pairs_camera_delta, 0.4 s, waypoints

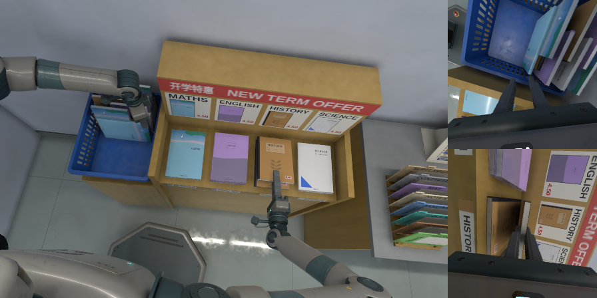R 207 104 1110, 6 -82 57, 11 -56 -82, 12. L -317 -113 1088, -8 33 94, -39 -88 28, 33. Base. Camera 1248, 9 -34 -94

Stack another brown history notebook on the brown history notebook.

R: position x=+0 y=+0 z=-1 rotation rx=+0.4 ry=+0.0 rz=+0.0 grip=-11 | L: position x=+0 y=+0 z=+0
